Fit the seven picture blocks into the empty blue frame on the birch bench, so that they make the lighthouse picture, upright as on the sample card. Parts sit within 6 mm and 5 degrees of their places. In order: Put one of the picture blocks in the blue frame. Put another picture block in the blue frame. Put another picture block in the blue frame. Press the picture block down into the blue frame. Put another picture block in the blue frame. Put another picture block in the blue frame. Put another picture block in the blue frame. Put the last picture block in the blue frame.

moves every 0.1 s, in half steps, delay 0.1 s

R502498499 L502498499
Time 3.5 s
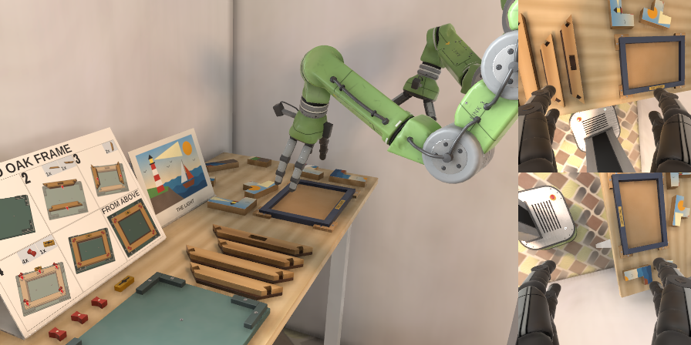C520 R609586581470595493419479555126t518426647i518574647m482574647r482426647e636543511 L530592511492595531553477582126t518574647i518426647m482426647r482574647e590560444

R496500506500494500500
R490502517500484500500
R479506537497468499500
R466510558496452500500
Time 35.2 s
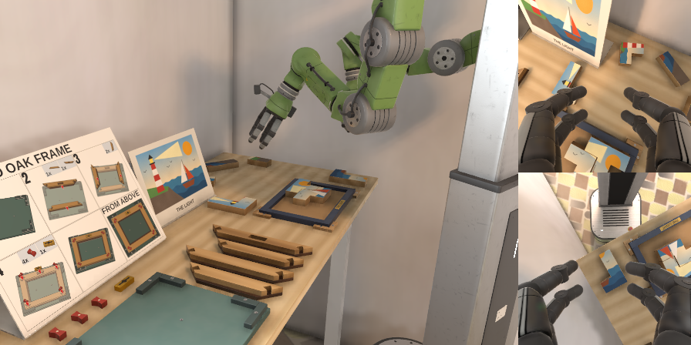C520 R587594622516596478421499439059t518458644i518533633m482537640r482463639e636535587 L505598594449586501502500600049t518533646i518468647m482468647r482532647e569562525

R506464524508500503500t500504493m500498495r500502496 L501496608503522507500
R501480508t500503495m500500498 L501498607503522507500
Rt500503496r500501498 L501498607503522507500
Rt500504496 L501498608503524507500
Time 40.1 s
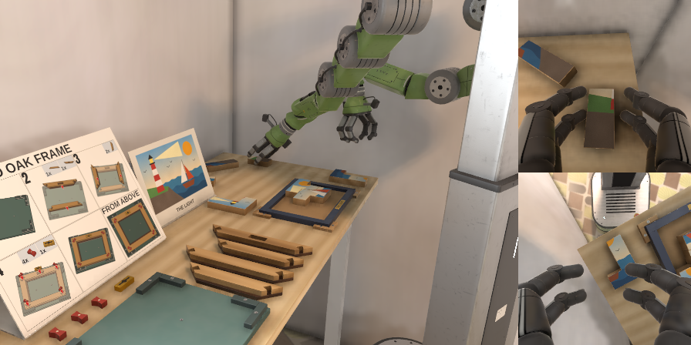C520 R588611629513598484421500439048t518468631i518532631m482531631r482468630e637556587 L506636664439575527546505589049t518533646i518468647m482468647r482530646e559552580

Lr500503501e500498500
hold
Lr500503501
L499502492
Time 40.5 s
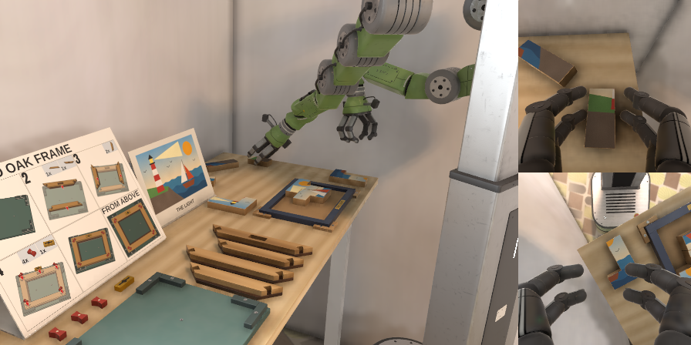C520 R588610628513598484421500439048t518468631i518532631m482531631r482468630e637556587 L506636663440575528546504589049t518533646i518468647m482468647r482531646e559551581

L495498489502500495500r500504501
L495492485503502492500
L497490484504502494500
hold
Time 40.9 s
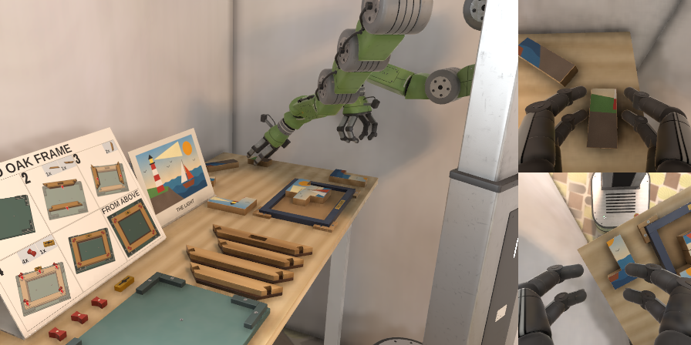C520 R588611629513598484421500439048t518468631i518532631m482531631r482468630e637556587 L506635662443577529547501589049t518533646i518468647m482468647r482534647e559561573

L500496496r500499500
hold
Lr500498499
hold
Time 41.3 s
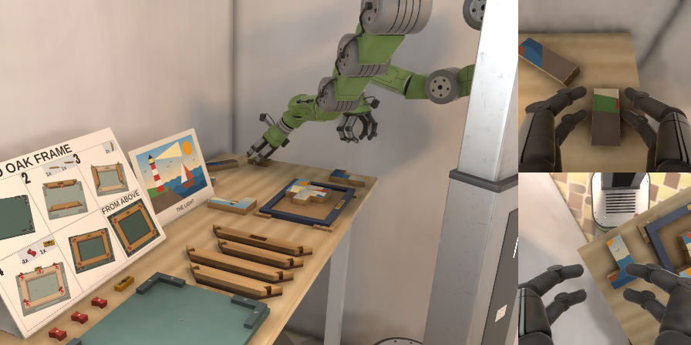C520 R588611628513598484421500439048t518468631i518532631m482531631r482468630e637556587 L505635662443577530547500589049t518533646i518468647m482468647r482534647e559561572

hold
L500494496e497494503
L500492496e498496501
Le498498501
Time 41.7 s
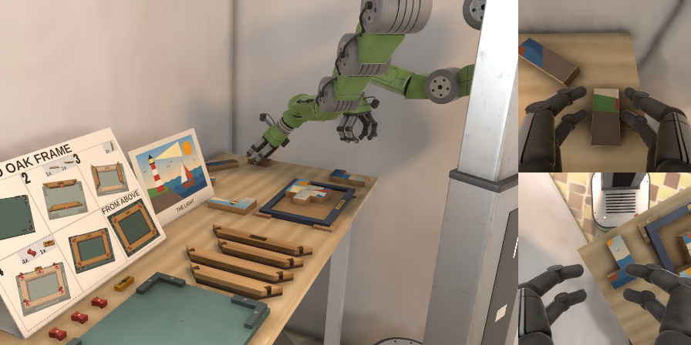C520 R588610629513598484421500439048t518468631i518532631m482531631r482468630e637556587 L505634662443577530546500589049t518533646i518468647m482468647r482532646e559561572

hold
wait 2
Lm500511501r500490502
Lm500509502r500492502
Lm500510502r500491502
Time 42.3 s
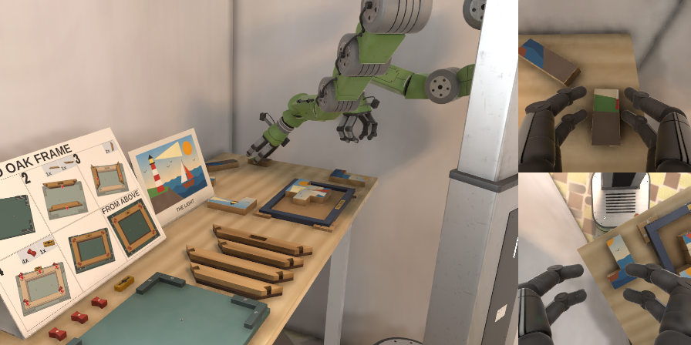C520 R588611629513598484421500439048t518468631i518532631m482531631r482468630e637556587 L505634662443577530546500589049t518533646i518468647m482472647r482529647e559561572

Lm500511500r500489500
Lm500512499r500488500
L501498497m500514498r500487499
hold
hold
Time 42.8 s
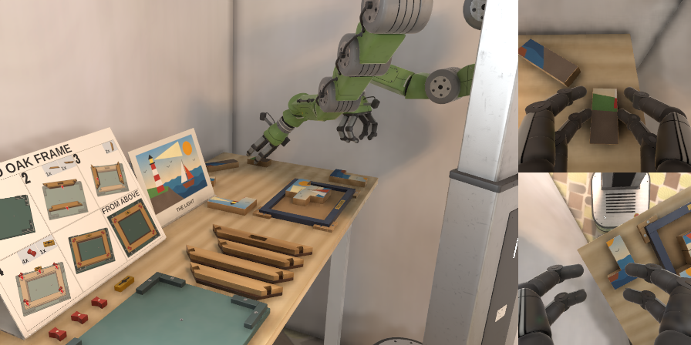C520 R588611628513598484421500439048t518468631i518532631m482531631r482468630e637556587 L505634662443577530547500589049t518533646i518468647m482475650r482525650e559561572

hold
L498488496
L498474496
L501454497500500500500
L501440497
